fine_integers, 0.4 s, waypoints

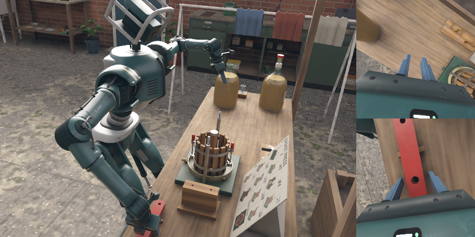R 268 -451 23, -1 42 -91, 100 1 -1, 66. L 365 416 322, 36 19 -91, 34 -94 -7, 28. Base. Camera 578 -1203 913, -24 85 -46, 95 30 5
26835,-45146,2318,-19727,-19837,-4276,6571,36508,41579,32236,-29077,-4904,-5888,2771,0,0,0

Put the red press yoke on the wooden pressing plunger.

26840,-45153,2400,-19735,-19841,-4280,1345,36515,41577,32231,-29078,-4902,-5886,2771,3,-18,0
